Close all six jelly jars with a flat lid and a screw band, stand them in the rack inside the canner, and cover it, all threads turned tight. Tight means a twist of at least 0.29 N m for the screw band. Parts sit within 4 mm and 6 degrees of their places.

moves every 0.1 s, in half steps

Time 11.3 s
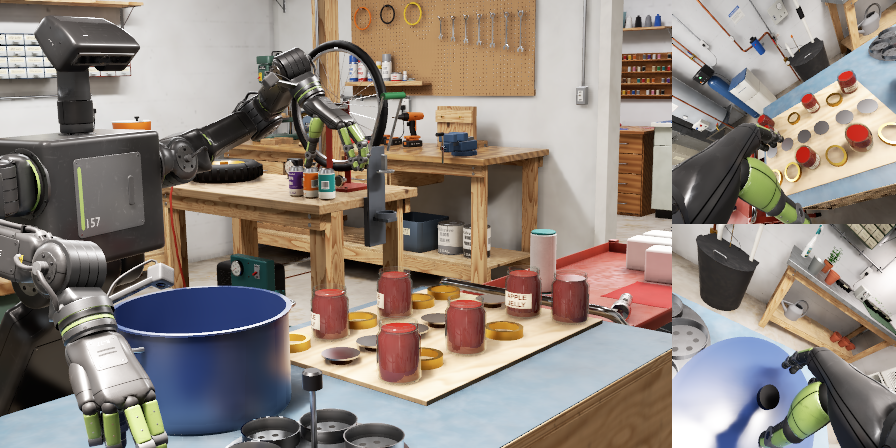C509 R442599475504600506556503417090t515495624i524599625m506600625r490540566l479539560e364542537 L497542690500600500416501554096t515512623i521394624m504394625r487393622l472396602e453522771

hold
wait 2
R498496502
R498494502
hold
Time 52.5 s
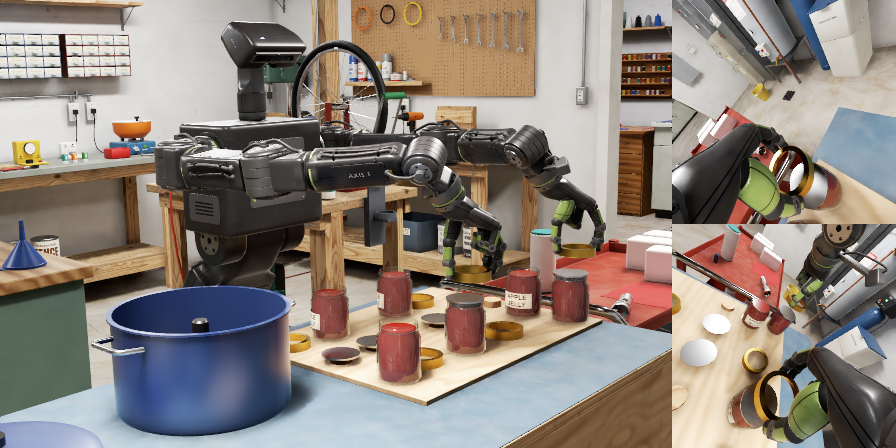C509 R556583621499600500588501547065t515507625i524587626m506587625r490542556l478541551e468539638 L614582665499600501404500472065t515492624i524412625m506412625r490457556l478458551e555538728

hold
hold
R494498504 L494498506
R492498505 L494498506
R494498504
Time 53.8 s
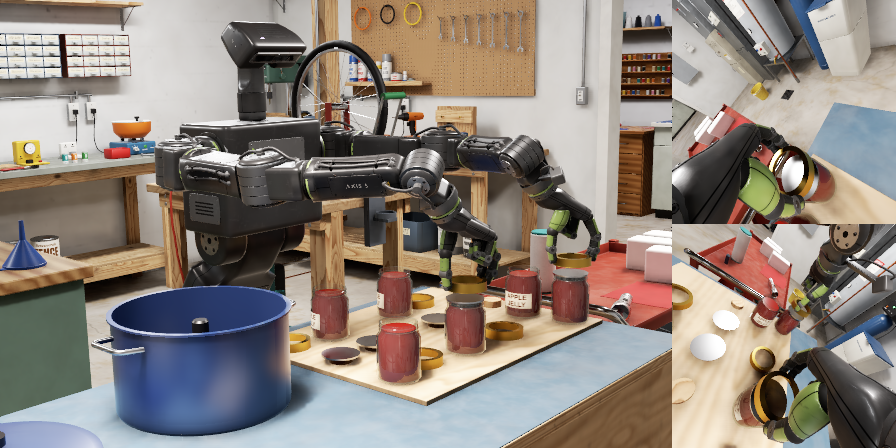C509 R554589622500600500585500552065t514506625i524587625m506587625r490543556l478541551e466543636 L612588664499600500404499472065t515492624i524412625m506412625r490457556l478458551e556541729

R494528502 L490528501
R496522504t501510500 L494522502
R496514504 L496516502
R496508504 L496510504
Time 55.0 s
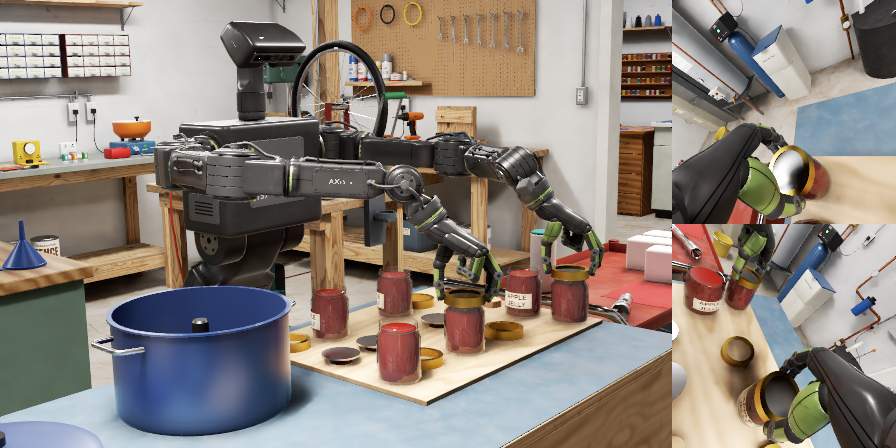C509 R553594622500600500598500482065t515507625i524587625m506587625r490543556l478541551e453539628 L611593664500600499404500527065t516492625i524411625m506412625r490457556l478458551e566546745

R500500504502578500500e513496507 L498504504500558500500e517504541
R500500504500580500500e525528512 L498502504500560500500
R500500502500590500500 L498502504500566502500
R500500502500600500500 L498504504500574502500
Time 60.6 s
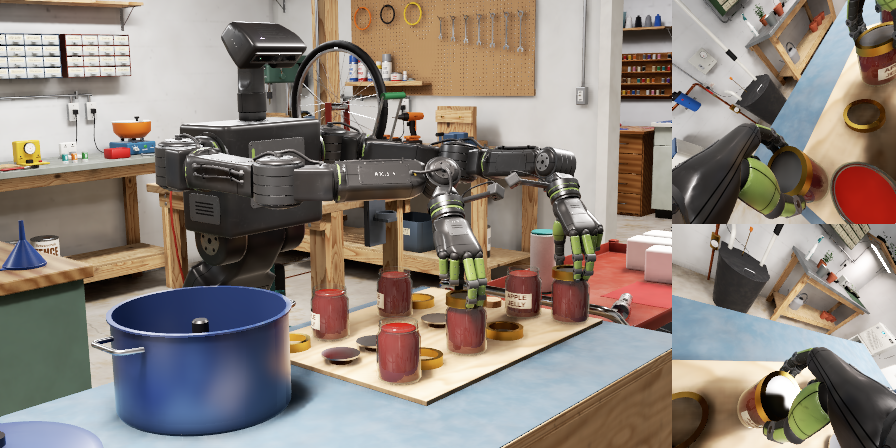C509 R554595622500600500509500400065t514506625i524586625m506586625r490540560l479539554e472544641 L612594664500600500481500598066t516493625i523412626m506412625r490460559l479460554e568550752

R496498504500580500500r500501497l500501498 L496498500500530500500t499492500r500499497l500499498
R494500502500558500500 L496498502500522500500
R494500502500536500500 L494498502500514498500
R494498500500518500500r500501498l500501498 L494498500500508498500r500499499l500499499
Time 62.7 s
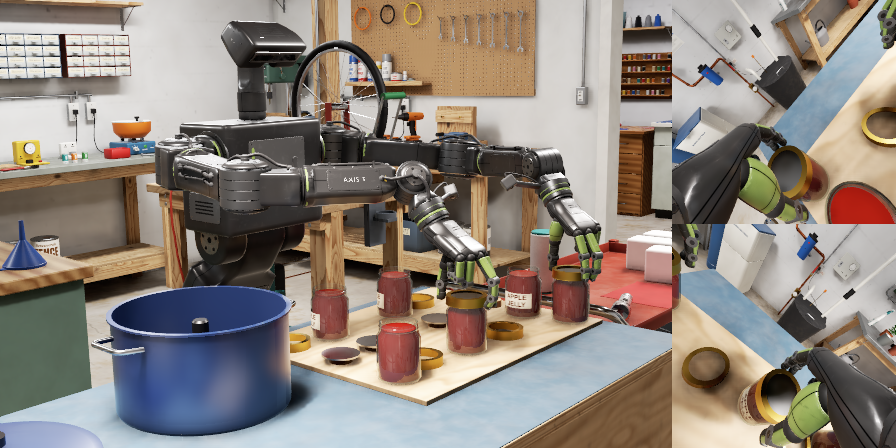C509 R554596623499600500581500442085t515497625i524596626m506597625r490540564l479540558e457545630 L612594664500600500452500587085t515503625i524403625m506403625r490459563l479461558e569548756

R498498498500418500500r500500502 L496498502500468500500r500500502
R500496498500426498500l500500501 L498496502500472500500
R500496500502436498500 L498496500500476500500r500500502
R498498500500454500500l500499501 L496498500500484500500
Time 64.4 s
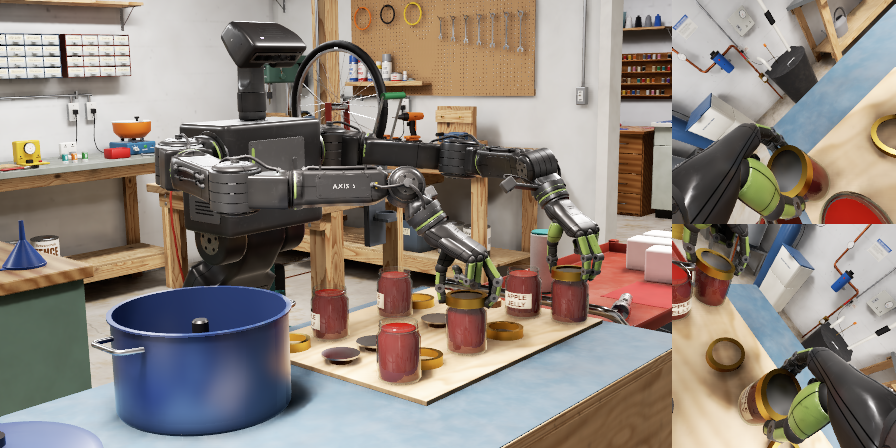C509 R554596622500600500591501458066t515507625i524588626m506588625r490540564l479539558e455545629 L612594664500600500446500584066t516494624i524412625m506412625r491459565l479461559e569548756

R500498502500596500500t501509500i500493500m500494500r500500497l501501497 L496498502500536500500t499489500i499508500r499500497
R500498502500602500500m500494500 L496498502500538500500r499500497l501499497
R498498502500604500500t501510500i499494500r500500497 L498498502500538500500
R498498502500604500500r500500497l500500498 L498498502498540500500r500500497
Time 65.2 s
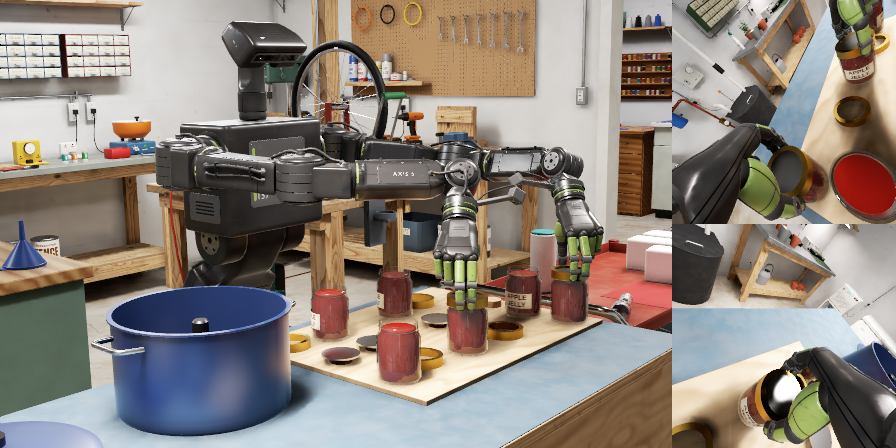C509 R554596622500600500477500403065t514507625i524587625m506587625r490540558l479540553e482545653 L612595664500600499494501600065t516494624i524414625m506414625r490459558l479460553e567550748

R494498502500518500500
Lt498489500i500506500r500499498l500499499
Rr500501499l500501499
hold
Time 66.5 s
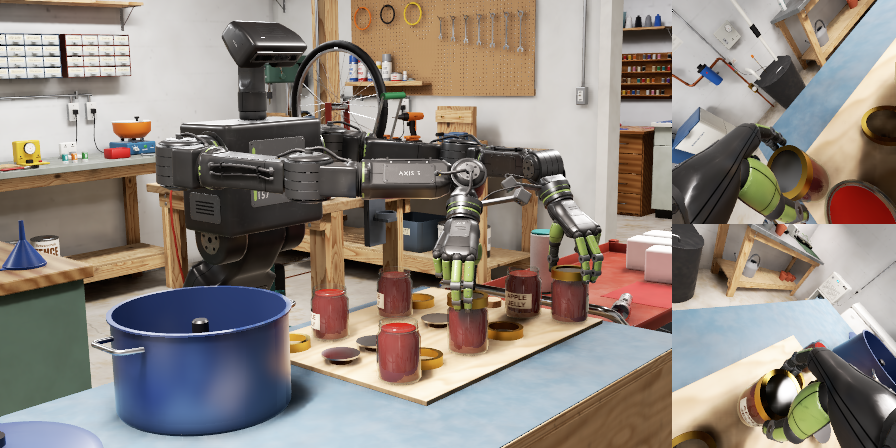C509 R554596623500600500470500405065t516507625i524587625m506586625r490543556l478542551e485545657 L612595665500600500449500586085t515503624i524403625m506403625r490459562l478461556e569548756

L496496500500446500500r500500502l501500502
L496496500500464500500r500500502l501500502
L496498500500482500500
Lr500500502l500500502
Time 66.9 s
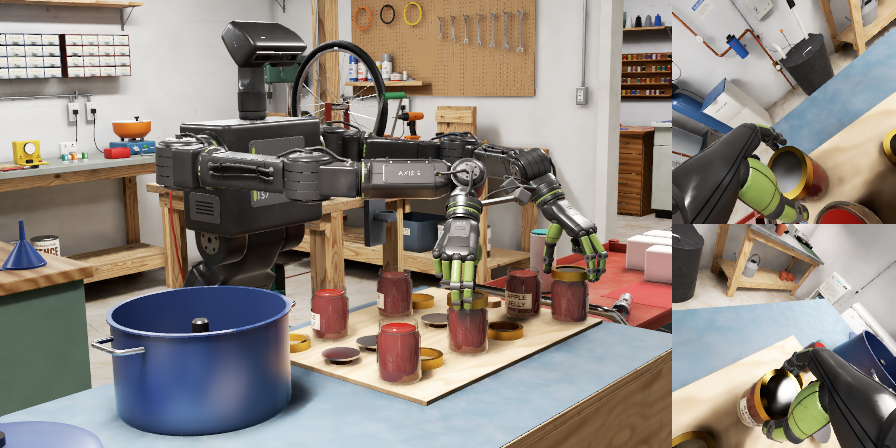C509 R554596623500600500470500405065t516507625i524587625m506586625r490543556l478542551e485545657 L612595665500600500431501572085t515503624i524403625m506403625r490459564l479461558e569546755

Lr500500502
hold
Lt500498500i500503500m501503500
Rt499510500 Lt500488500i500512500m501512500
L496498500500498500500i500512500m500512500
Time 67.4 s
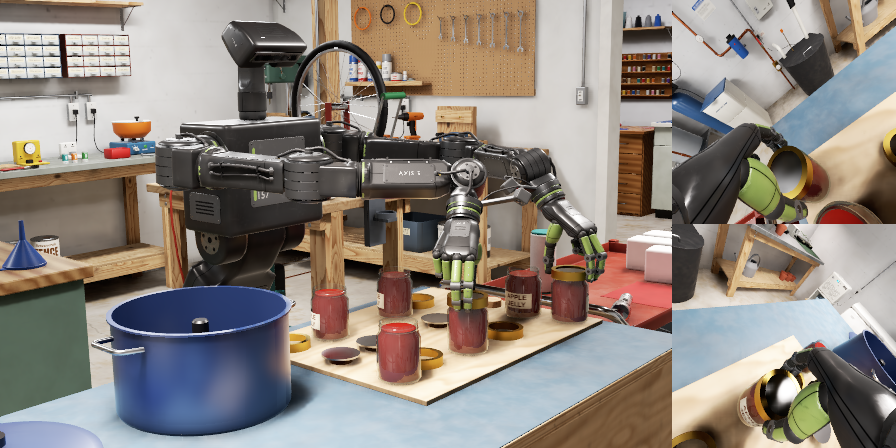C509 R554596623500600500470500405065t516507625i524587625m506586625r490543556l478542551e485545657 L612595665500600500431500572072t515497625i524410625m507410625r490459565l479461559e569546755

L496498500500508500500t500489500i500511500m500511500
L496500500500522500500t500499500i499499500m500499500
L496500500500542500500t500495500i499500500m500501500r500500498l500499498
L496500500500562500500t499491500i499502500r500500497l501500497
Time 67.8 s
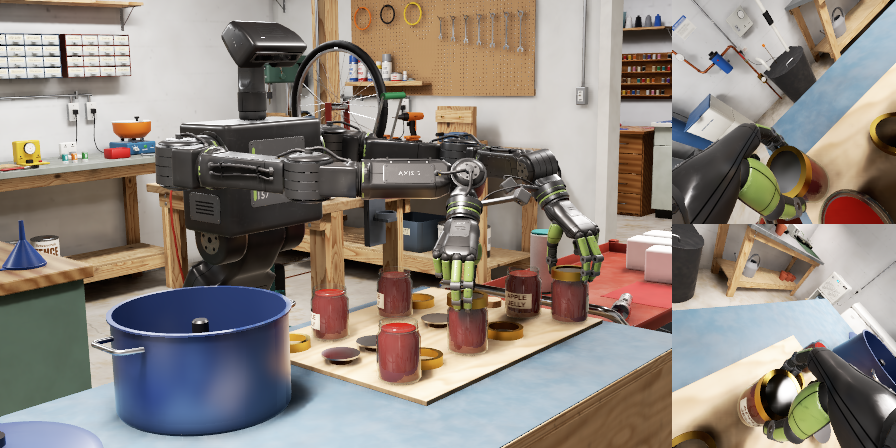C509 R554596623500600500470500405065t515507625i524587625m506586625r490543556l478542551e485545657 L612595665500600500449500586067t516495624i523412625m506412625r490459565l478461558e569548756

L498498502498568500500m500503499l501499497
L496498500498570500500t499490500i500507500m500506499r500500497l501499498
L496498498500556500500t499490500m500507499r500500497l501500498
L494496498500534498500l500500498
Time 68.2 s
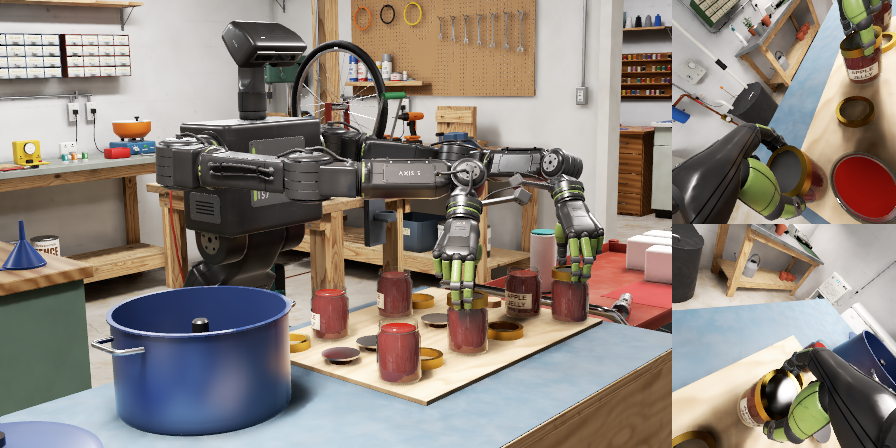C509 R554596623500600500470500405065t515507625i524587625m506586625r490543556l478542551e485545657 L612595664499600500491500600066t516494624i523414625m506414625r491459561l479460555e567550749

L494496500500518498500t499489500m500505500r499500497l500500498
Li500505500l500500498
Lr500499497l500499498
hold
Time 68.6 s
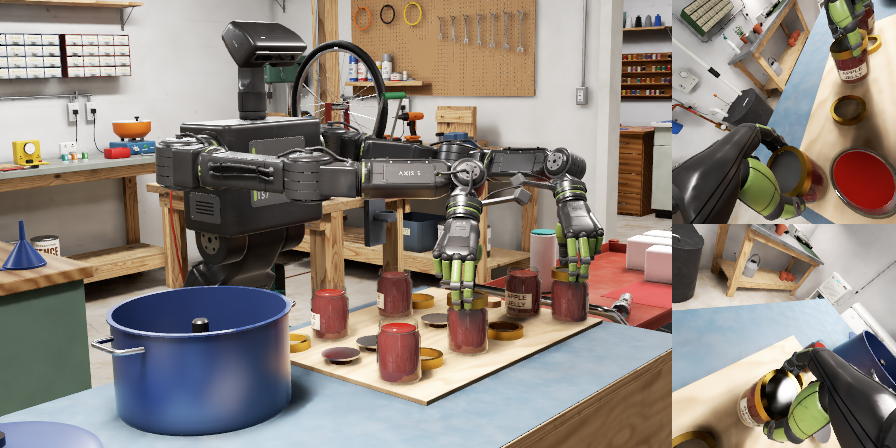C509 R554596623500600500470500405065t515507625i524587625m506586625r490543556l478542551e485545657 L612595664499600500496500600065t515494624i524414625m506414625r490459558l479460553e566550747

Rt501509500i500496500 Lt500490500i500504500l500500499
Rt500504500i500498500m500498500 Lt500495500i500502500m500502500r499500500
Rt500499500i500501500m500501500 Lt500501500i500499500m500499500r499501501l500501501
R494492500500498500500t500497500i500503500m500503500 L496490502t500503500i500497500m500497500
R492484501500496500500t500496500i500505500m500505500 L494482502t500505500i500495500m500495500
R482472501500488500500t500487500i500513500m500514500r500499502l500499501 L488466503500498500500t500513500i500487500m500487500r500500502l501500502
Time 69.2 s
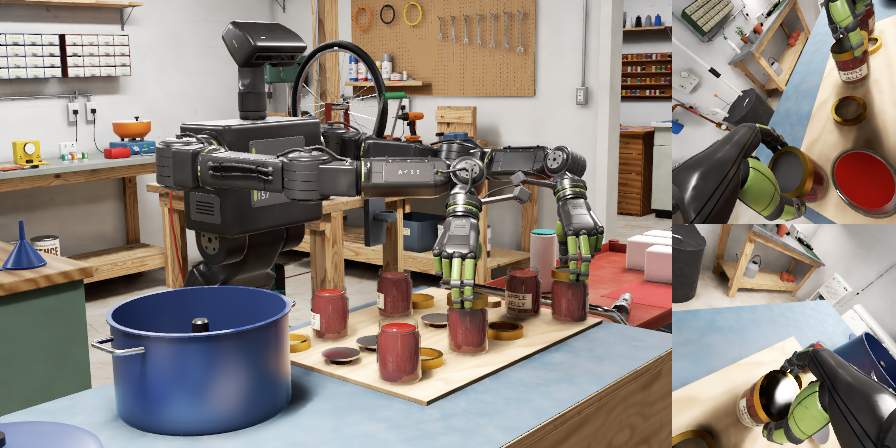C509 R554595622500600500471500404070t515504625i524590625m506589625r490543556l478542551e484544656 L612594664500600500496500600071t515497624i524411625m506411625r490460558l478460553e567549748

R470462504500474500500t500485499i500514499m500516500r500498506l501498506e453478435 L482450505500496500500t500514499i500485499m500484500r500500504l501501503
R458462505500462500500t500489499m500512500r500499505l500499504 L474442506500496498500t500510499i500489499m500488500r500501504l501502503e510474525
R448472506500452500500r500499503l500499503 L463444511500496500500l501501503
R442482508502446500500r500498503l501498503 L455450513500494500500r500500502l500500502
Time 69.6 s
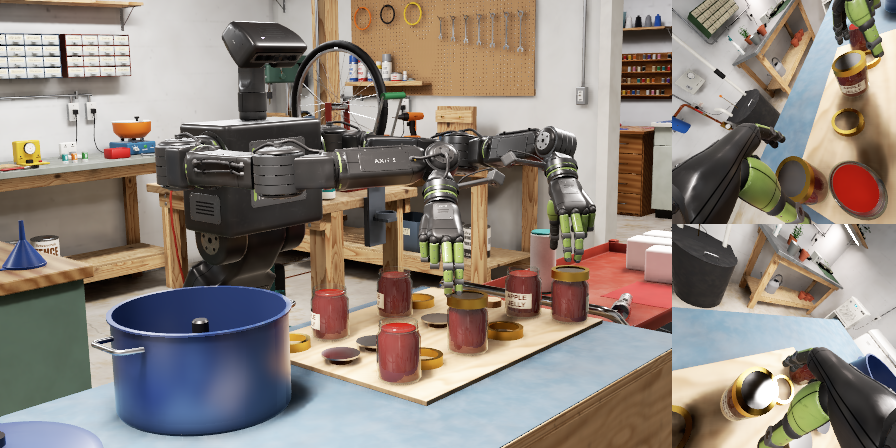C509 R546588623500600499498499400096t514490624i524603625m506604626r490541561l478540555e469540639 L607583666500600499493500600096t515511624i524396625m506396625r490461562l479462557e569544754

R436498509502436500500r500498504l501498503 L443456516500492500500r500500502
R427526511500422500500e379510431 L421466520500492500500r500500502l500500501
R419552512500414500500 L406482525500492500500r500500502l500500502
R413570514502408502500r500501501l500501501 L396504528500490502500
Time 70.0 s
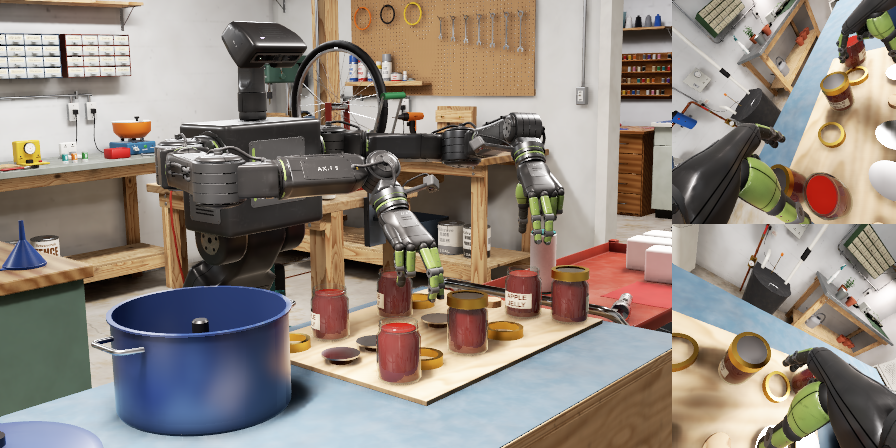C509 R531593625500600499552499415096t514490623i524604625m506604626r490539565l479538558e443542624 L591576670501600499487501599096t515511624i524396625m506396625r490461565l478462558e572542767

R417576514502412502500r500501501 L398530526502490502500e505504538
R433566511500426500500r500501501 L409556523502490502500r500499501
R450550508500444500500l500500501e425514495 L425578520500490502500
R470530506502466500500e458502499 L439596517500490502500
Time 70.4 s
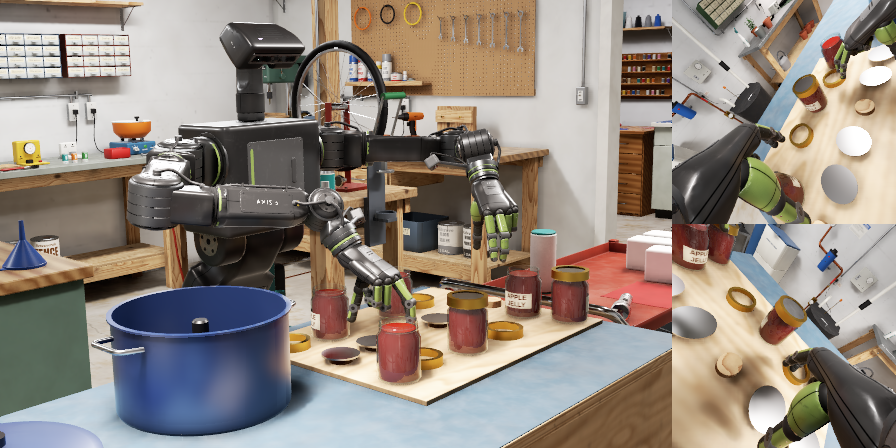C509 R516607627500600500590500456096t514490623i524604625m506604626r490540566l478539559e419549620 L571588675500600500479500598096t515511624i524396625m506396625r490460566l478462560e573546775

R486514503502484500500 L453596514500490502500
R494506502500492500500 L461586513500492500500
L471560510500494500500
L480536507
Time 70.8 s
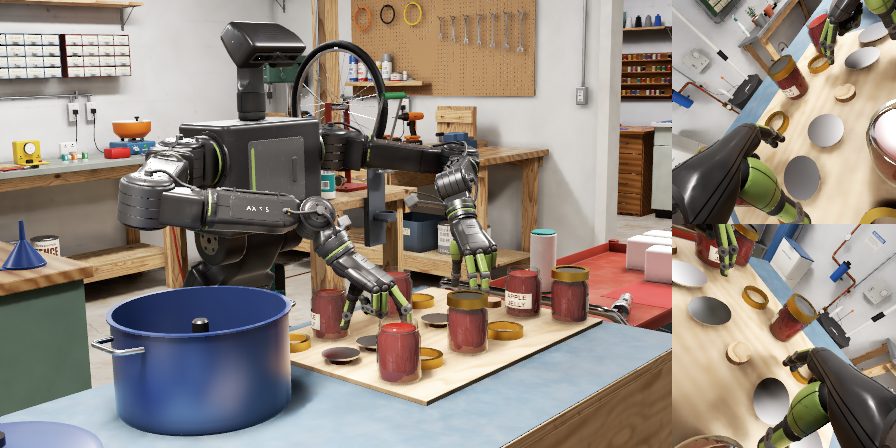C509 R514610627500600500593500463096t514490623i524604625m506604626r490540566l478539560e416549620 L563606677500600500473500596096t515511624i524396625m506396625r490460566l478461560e572554776

L490516503
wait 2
L498498502
hold
R498498502
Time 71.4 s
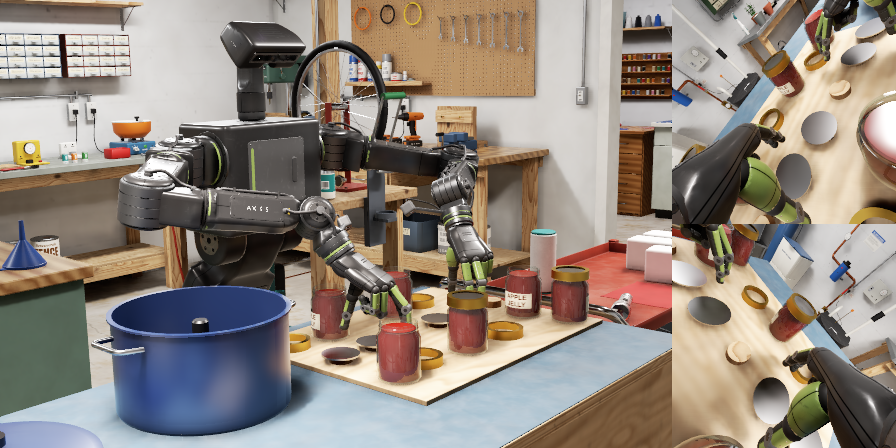C509 R514609628500600500593500463096t514490623i524604625m506604626r490540566l478539560e417549620 L561609677500600500473500596096t515511624i524396625m506396625r490460566l478461560e572555776

hold
R498500502 L500498502
hold
R500498502 L500498502
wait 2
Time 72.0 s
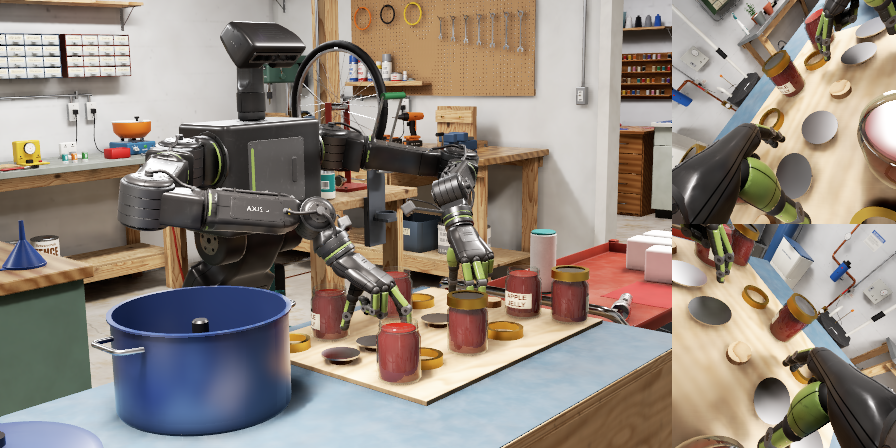C509 R514610628500600500593500463096t514490623i524604625m506604626r490540566l478539560e417549620 L562609677500600500473500596096t515511624i524396625m506396625r490460566l478461560e572555776

R498518502500502500500t501505501i500497501m500497500 L504518500t500497501i500503501m500503500
R496536500500502502500t501515501i500485501m500489500 L510536499t500489501i500515501m500512500
R498526500m500489500 L506528500500498500500
R500506500t500511500i500489500m500489500 Lt500489500i500511500m500512500
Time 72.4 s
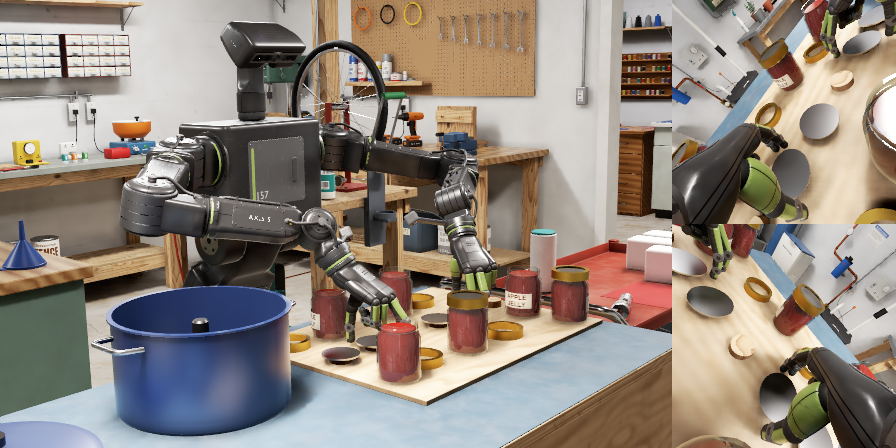C509 R514615627499600500593501462074t516503625i524590626m506594626r490540566l478539560e417551620 L563614677500600500472500596077t515500625i524410626m506407625r490460566l478461560e571558775

R498498502t499509500m500488500 Lt500491500i500508500m500511500
Rt499505500i500496500 Lt500490500i500504500m500505500
Rt500504500i500496500m500495500 Lt500496500i500504500m500505500
Rt500499500i500496500m500501500 Lt500501500i500499500
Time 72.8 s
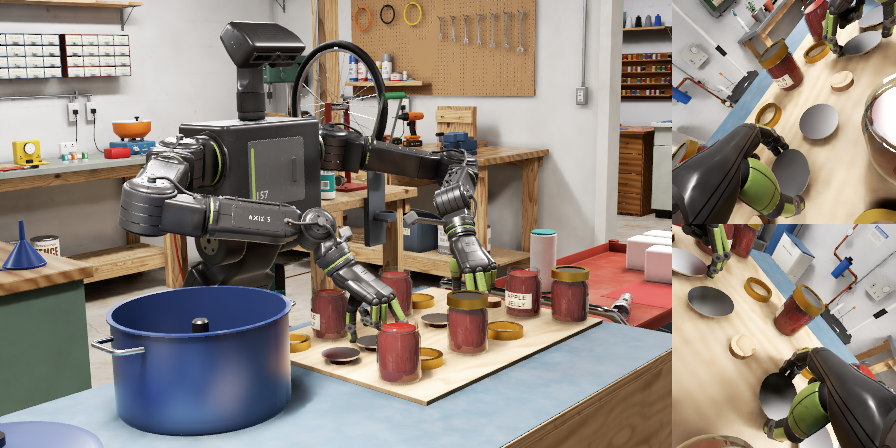C509 R514615627499600500593501462063t515507625i524586626m506586626r490540566l478539560e417551620 L563614677500600500472500596064t515493625i524414626m506414625r490460566l478461560e571558775

Rt500501500i500501500m500499500 Lt500501500i500501500m500501500r500500499l501499499
Rt500502500r500500499l501501499 Lr500500498
R498496502r500500498l501501498 L500496500t500499500m500501500l501499498
R498492502i499500500 L500492500
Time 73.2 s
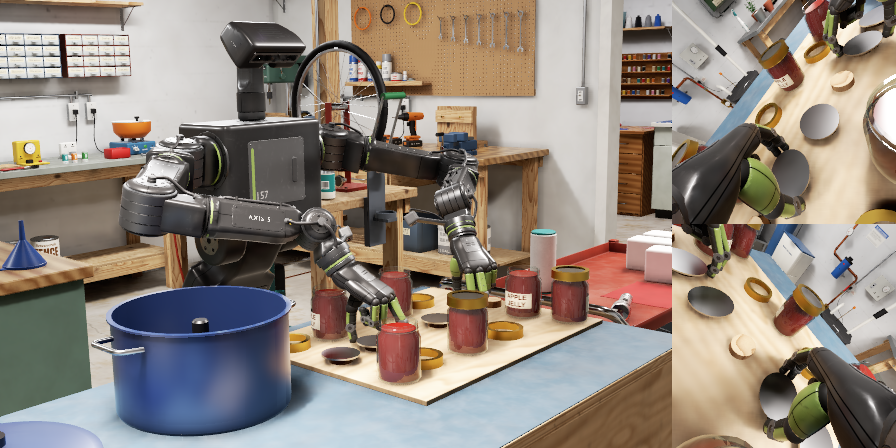C509 R514615628499600500593501462064t515507625i524587626m506586626r490541565l479540558e417551620 L563614677500600500472500596064t515494625i524415626m506415626r490460564l479460558e571558775

R498484502 L500484500r500500499l500500499
R498474504500502500500r500500499 L504474498
R494454506500506500500 L516454493
R489432509500508500500 L527434486
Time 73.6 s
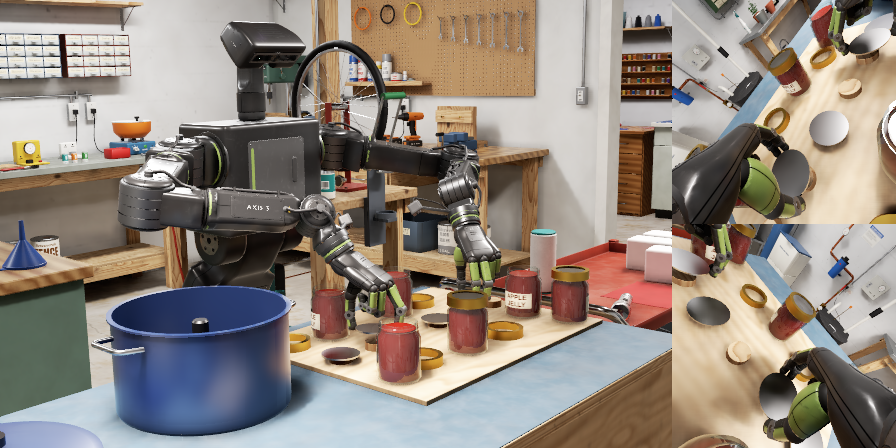C509 R513607628499600500592501460064t515508625i523587626m506586626r490540564l479540558e417549620 L566606675500600500472500596064t515494625i524415626m506416626r490460564l479461558e572555775

R483410515500510500500e488456497 L540414477
R478400522500512500500 L552404474
R464406533500514500500 L565408481
R451426544500516500500 L574426493e501462486
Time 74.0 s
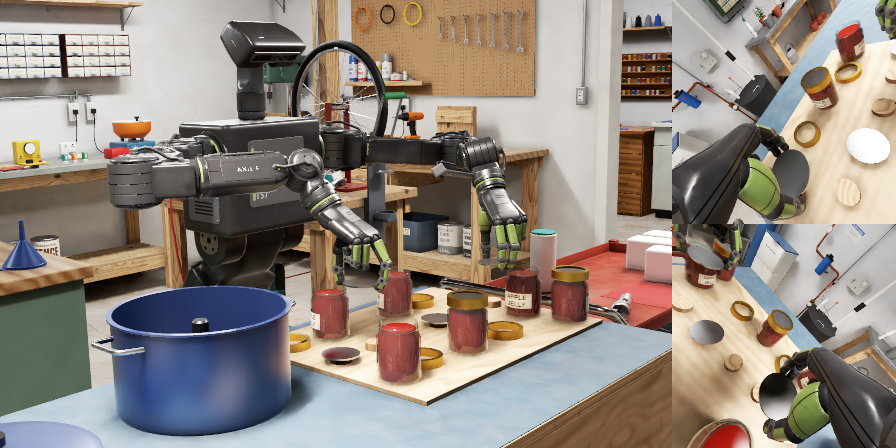C509 R507587634500600500587500451064t515508625i523587626m506586626r490540564l479540558e413540620 L579587670500600500472500596064t515494625i524415626m506416626r490460564l479461558e572547770

R444450552500514500500 L579446506
R444474552500512500500 L573468515498500498500
R455490541500508502500 L557486516
R468496528500504502500 L541496515
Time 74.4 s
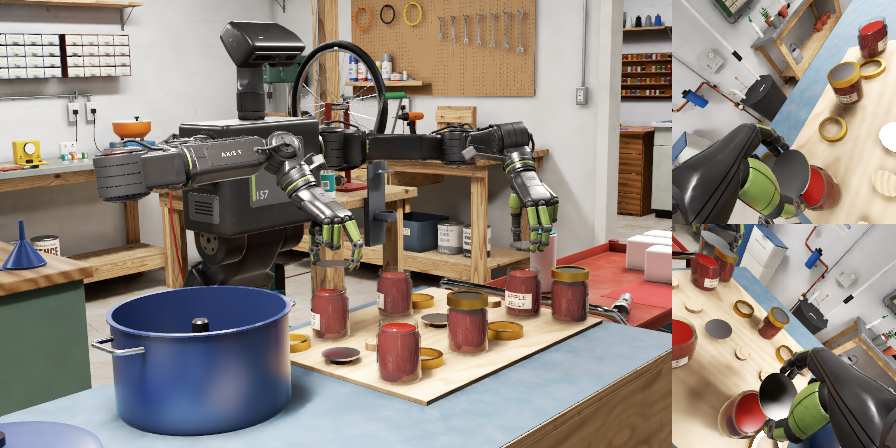C509 R496582643500600500583500444064t515508625i523587626m506586626r490540564l479540558e408537620 L593581673500600499472501596064t515494625i524415626m506416626r490460564l479461558e572543770

R483500515 L521500508
hold
R498498502502500500500
hold
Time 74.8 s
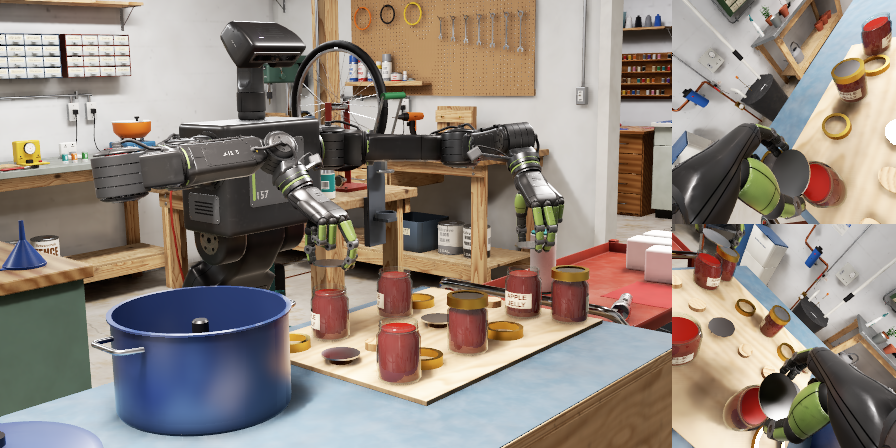C509 R495582644500600500583500444064t515508625i523587626m506586626r490540564l479540558e407537620 L595581673500600499472501596064t515494625i524415626m506416626r490460564l479461558e572543771

hold
hold
R498506504 L494506504
R499516508 L490514507
R497528512 L488526507
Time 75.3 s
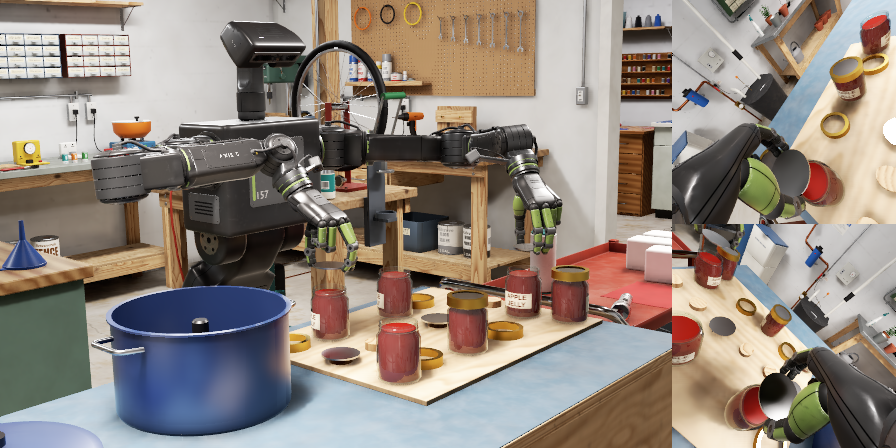C509 R495584645500600500583500444064t515508625i523587626m506586626r490540564l479540558e407538620 L594583674500600499472501596064t515494625i524415626m506416626r490460564l479461558e573544772

R495536512498500500500e508512499 L484534507502502500500
R495538512e508510499 L484538507
R497534510 L488534507
R498526506 L492526507500500502500
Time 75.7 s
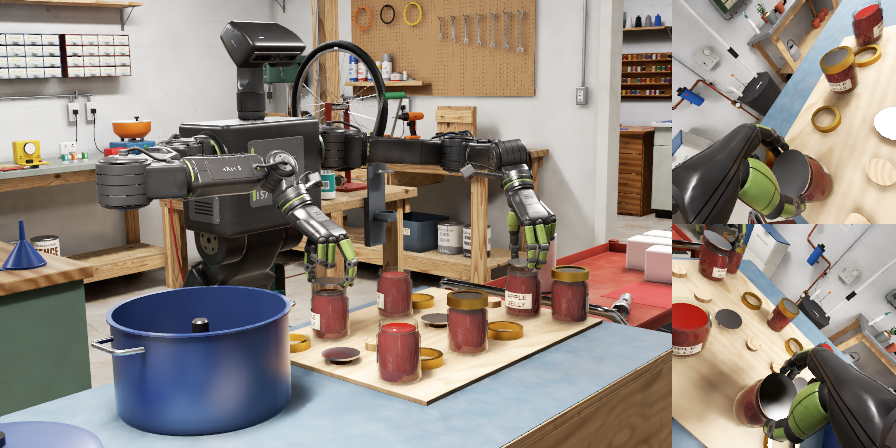C509 R494592647499600500583500444064t515508625i523587626m506586626r490540564l479540558e408541620 L592591675500600501473500596064t515494625i524415626m506416626r490460564l479461558e572548773

R498514504 L496514502
R498508502
Rt499502500 L498502502
L498500502
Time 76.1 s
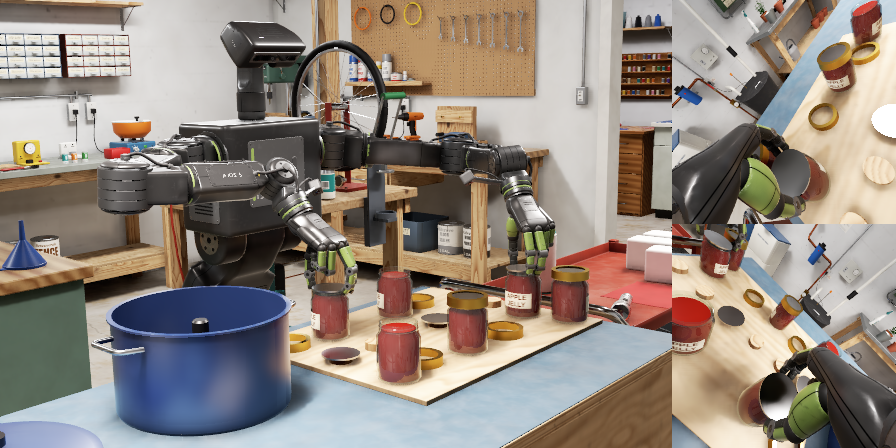C509 R494595647500600500583500444064t515508625i523587626m506586626r490540564l479540558e408542620 L591594675500600500473499596064t515494625i524415626m506416626r490460564l479461558e572549774

R498498502
hold
Rt500502500
Rt500501500
Rm500499500 Lt500503500i500496500m500496500
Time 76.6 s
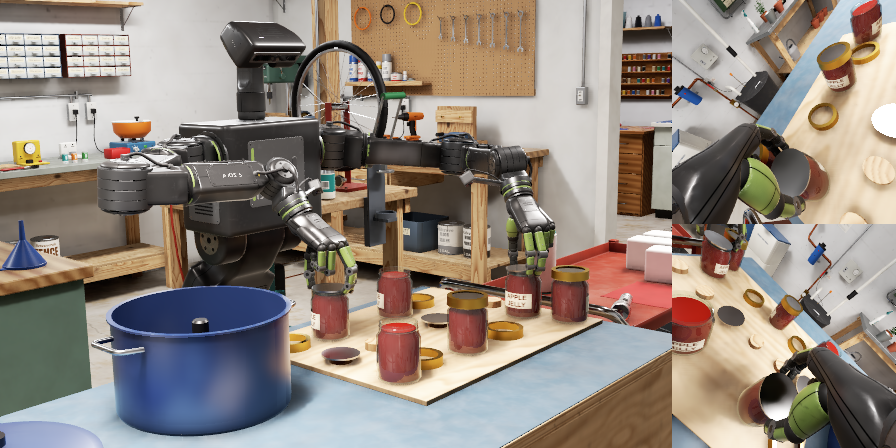C509 R494595647500600500583500444064t514508625i523587626m506586626r490540564l479540558e408542620 L591594675500600500473499596064t515494625i524414626m506415626r490460564l479461558e572549774

Rt500499500i500501500m500501500 L498496502500498500500t500511500i500489501m500487500r500500501l500500501
R500490500500498500500t500497500i500504500m500504500 L496490502t500516499i500483499m500482500r500500502l500500502
R500478500t500494500i500506500m500506500 L492482501500496498500m500484500
R506456494500498500500t500484499i500516499m500517499r500500501l500500501 L476470500500488498500i500492499
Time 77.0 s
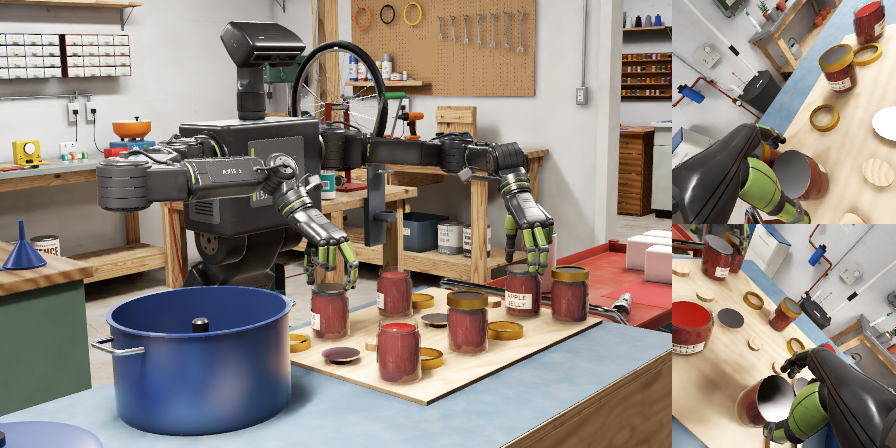C509 R494592647499600500583500445073t514504625i523592626m506591626r490540564l479540558e408541620 L590591675500600501470500595096t515509624i524398625m506397626r490460565l478461559e572548774

R511442487500496500500t501485499r500500502 L456464501500476500500r500500501
R524444474500492500500l500500502 L432470507500462500500
R537458461500488500500 L415484516500450500500e502480494
R552490444500488500500t500499500m500501500r500500501e520496499 L406508529502440500500e497488486
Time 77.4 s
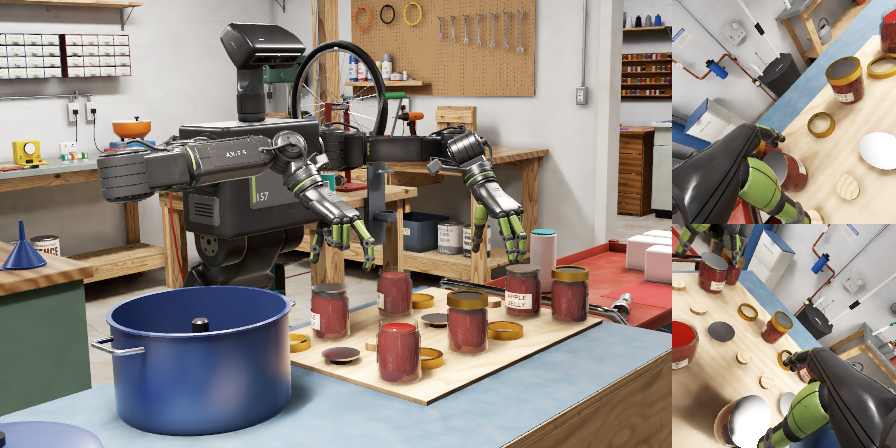C509 R501582640499600500587500451096t515490624i523604625m506604625r490540565l479540559e409537620 L575587678500600500441500581096t515510624i524396625m506395626r490460566l478461560e573544774

R561522433500488500500e528508496 L403528541502436500500
R569550427500486498500e538518497 L408542551500434500500
R571572425500486498500 L410562561500434502500
R572574420498486498500 L412562563500436500500
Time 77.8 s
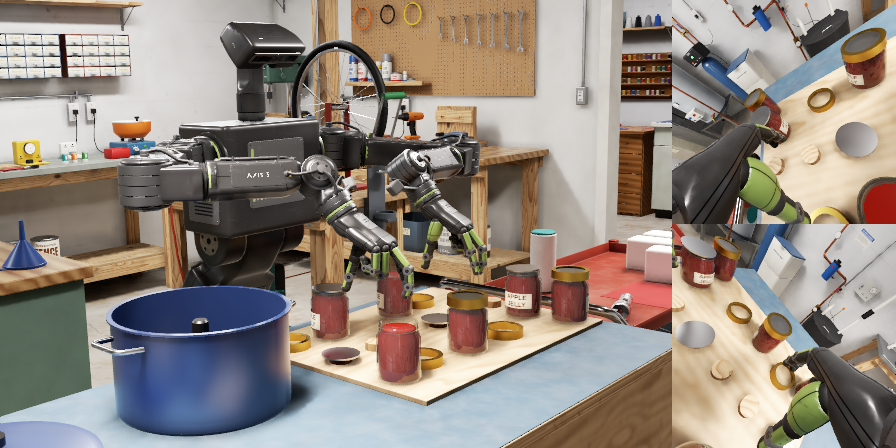C509 R517593623499600500592501460096t515490624i523604625m506605625r490540566l479540560e417541620 L554598689500600499410500543096t515510624i524396625m506395626r490460566l478461560e572548768

R570572423498488500500 L416558558502440500500e487526439
R563566433498490500500 L429548549502450502500e485502439
R554558444498490498500 L447536538502460502500e488490449
R537542459498492498500 L468524524502476502500e492492467
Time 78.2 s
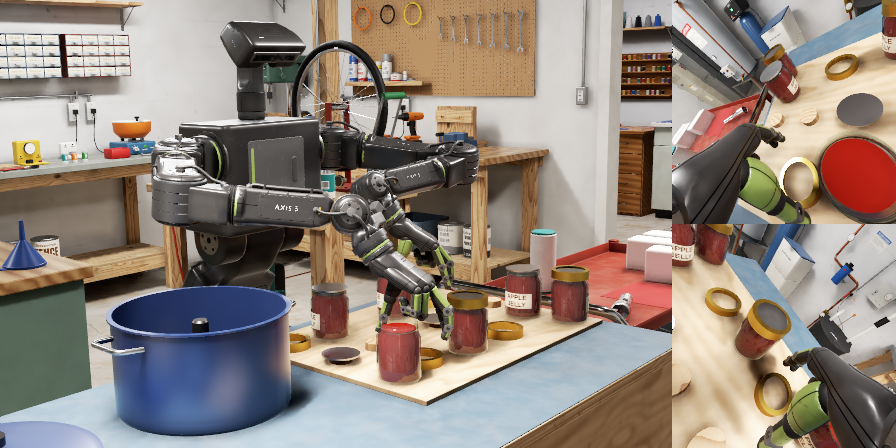C509 R531607609499600500595501467096t515490624i523604625m506605625r490540566l479540560e431548621 L541607698500600499401500510096t515510624i524396625m506395626r490460566l478461560e569551755

R522526476 L483512513502488500500e494490478
R511510491 L493502509e497494490
hold
hold
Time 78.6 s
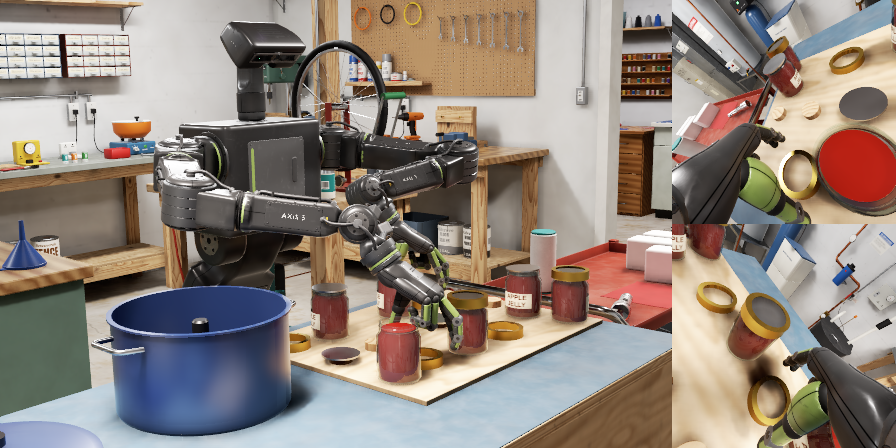C509 R533609607500600499595500468096t515490624i523604625m506605625r490540566l479540560e435550622 L540608699500600500400500507096t515510624i524396625m506395626r490460566l478461560e568550753

hold
R498524500500498500500t500506501i500494501m500493500 L502524498500500502500t500492501i500506501m500505500e500490496
R498544500502498500500t500512501i500485501m500487501 L504546496t500486501i500514501m500511500e497486488
R500532502t500513500m500487500 L504532498i500513500e497494492
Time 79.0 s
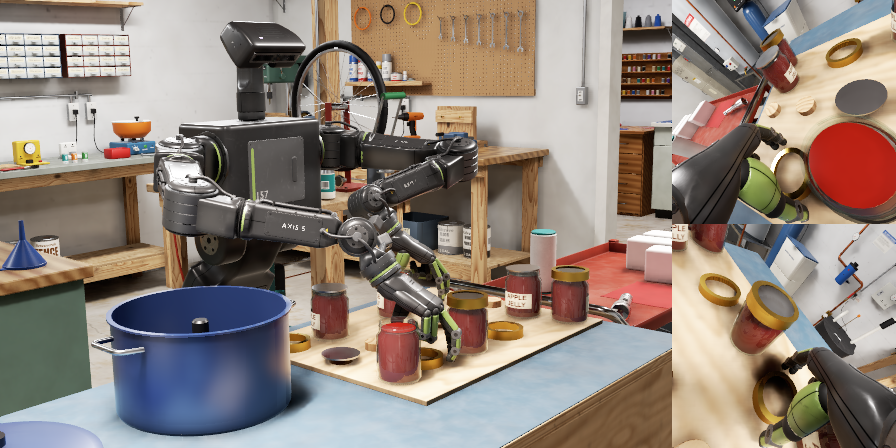C509 R533616606499600500595501469082t515498625i523594626m506596625r490540566l479540560e435552622 L540615698500600500400500507081t515500625i524406626m506403626r490460566l478461560e568548751

Rt500510500i500489500m500488500 Lt500490500i500510500m500511500e500500500
Rt500510500i500491500m500489500 Lt500491500i500510500m500511500
Rt500503500i500498500m500498500 Lt500496500i500505500m500511500
R498496502t501507500i500497500m500498500r500500498l500500498 Lt500501500i500499500m500505500
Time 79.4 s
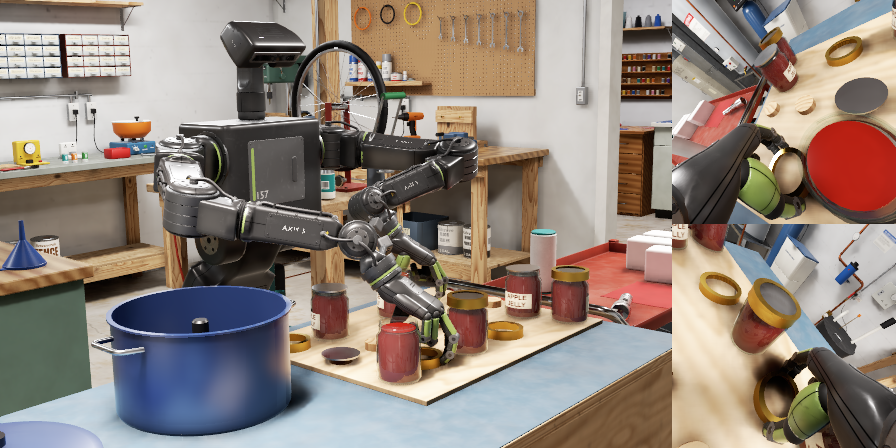C509 R533616607500600500595500469067t515505624i523587626m506587625r490540566l479540560e435553622 L540615698500600500400500507067t515495625i524413626m506414626r490460566l478461560e568548751

Rt501511500i500496500m500498500r500500497 Lt500497500i499499500m500499499
R500492500m500496500l501500497 L500494500t500491500i499501500m500500499r500500498l501500498e498488494
R500484502t500510500i500494500m500495499r500500497 L504488500500498500500t500487500i499505500m500502499r500500497e500480496
R498464504i500493500m500494499r500500497l501501498 L516474495500496500500t500490500m500505500l501500497e504474506
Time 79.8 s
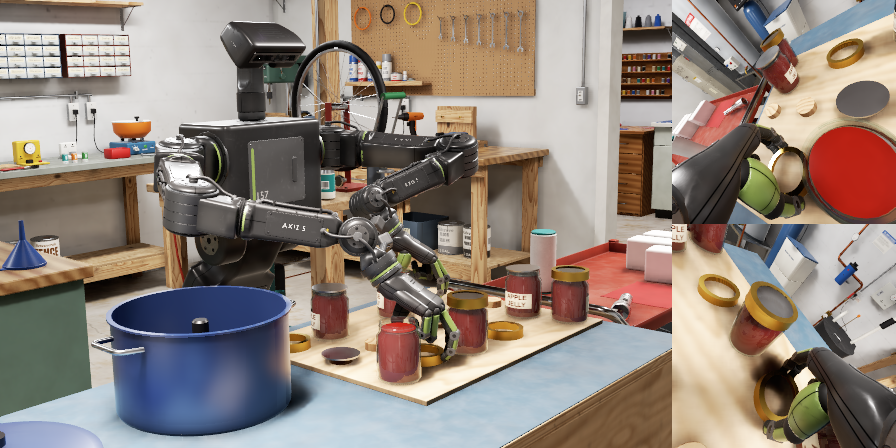C509 R533614606500600500595501469065t515506625i524587626m506587625r490540562l479540557e435552622 L541613698500600500400500506066t515493625i524412626m506412625r490460564l479461558e568546751

R496446504m500495499l500500498 L531460488500494500500i500506500m500506500r500500497e507472514
R496424506500496500500r500500497l500500498e500486496 L553444478500488500500r500500497l501500498e507464518
R489414513500490500500e488464495 L572436473500484500500l500500498e505462520
R474416528500476500500i499494500r500501497l500501498 L584428466500484500500r500500497l500500498e503460516
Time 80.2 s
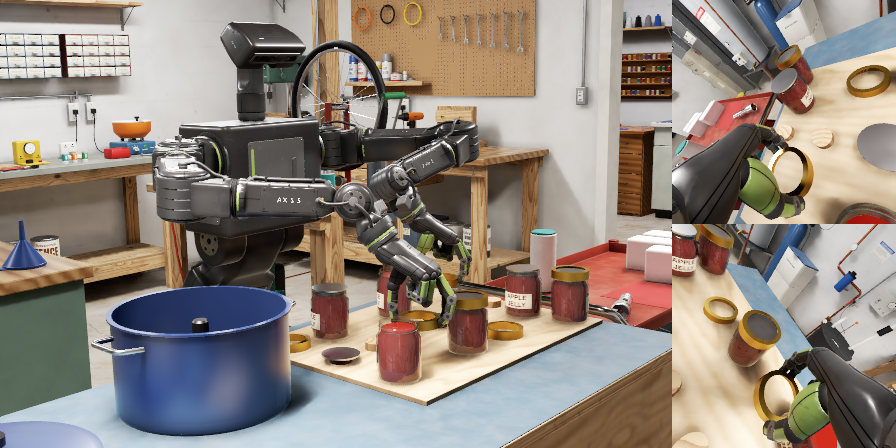C509 R531597608500600500597500475065t515506625i524587626m506586625r490540560l479540554e433546621 L554601692499600500400499497066t515493625i524413625m506413626r490460561l479460555e569538754

R459428547500460500500 L592426463500482500500e501462510
R441452567500442500500 L593428461500482500500r500499497l500499498e496466498
R426468582500428500500r500501498l500501498 L591434461500482498500
R418478590502420502500 L593450461500482498500
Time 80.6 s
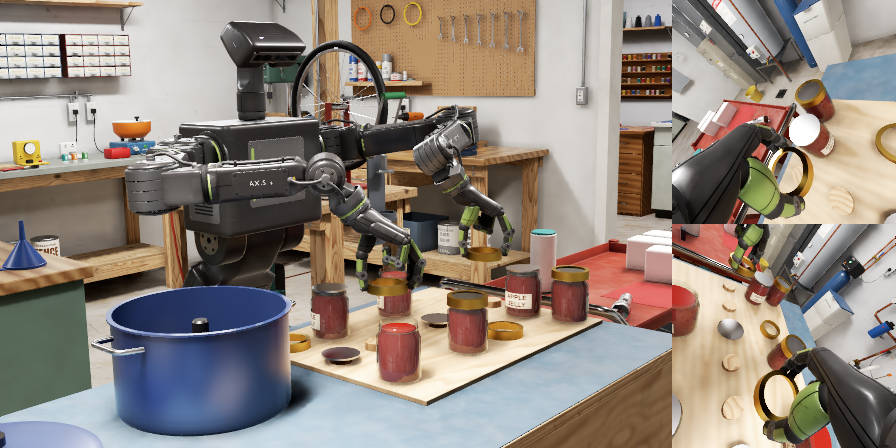C509 R517587623500600499598500521065t515506625i524587626m506586625r490542557l478541552e420543620 L576586684499600501402499483066t515493625i524413625m506413626r490459558l479460553e569531754

R417482592502416502500 L593466461500482498500r500499498l500499498
R420484590502418500500r499501499 L580480468500486498500
R426484586502424500500e480506501 L562492477498490498500
R441486571500438502500e492500501 L539498487498494498500r499499499l500499499
